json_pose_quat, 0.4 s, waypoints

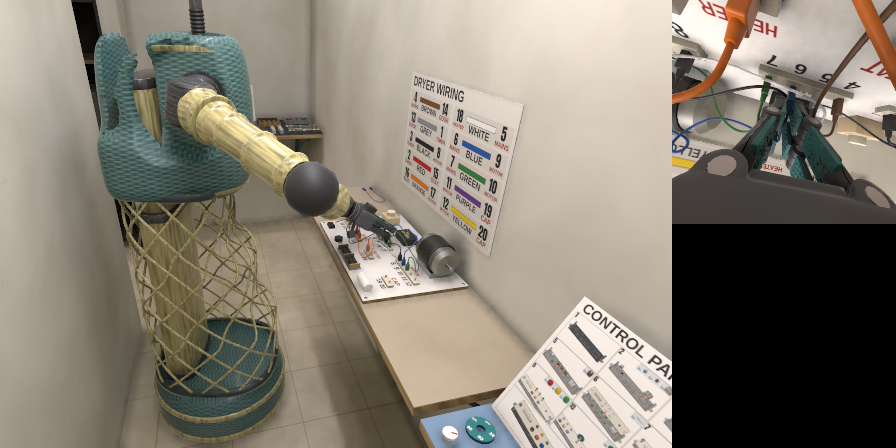R 668 -125 918, 81 20 -56, -24 97 0, 7. Base. Camera 442 -1426 1589, 3 89 -45, 100 -2 3
{"arm": {"position": [0.668, -0.125, 0.918], "rotation": [0.467, -0.109, 0.876, 0.055], "gripper": 0.007}, "base": [0.000, 0.000, 0.000]}

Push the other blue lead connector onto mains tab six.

{"arm": {"position": [0.669, -0.125, 0.896], "rotation": [0.459, -0.110, 0.880, 0.053], "gripper": 0.006}}
